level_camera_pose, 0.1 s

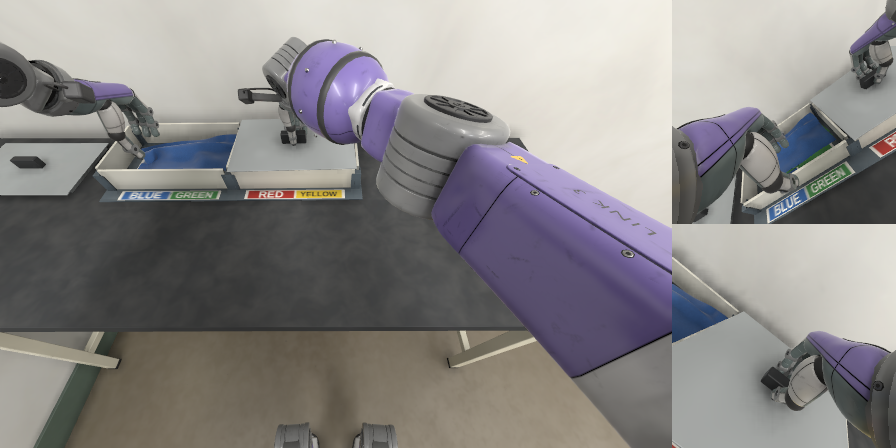R -103 382 537, -1 100 2, -15 -3 99, 12, tips 17 30 124, 26 58 125, 4 56 125, -13 55 119. L -360 303 410, 0 100 8, 0 8 -100, 44, tips 15 -17 125, 21 -76 125, 4 -76 125, -13 -77 122. Base. Head 0 54. Camera 470, 0 81 58, 100 0 0
R474595384499600502485497599012t500500500i500500500m500500500r500500500 L410576352500600508500508400044t500500500i500500500m500500500r500500500 B500500500 E500500

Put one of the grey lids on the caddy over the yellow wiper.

R474596385499600503485497599000t501536484i495488495m500489494r501496499
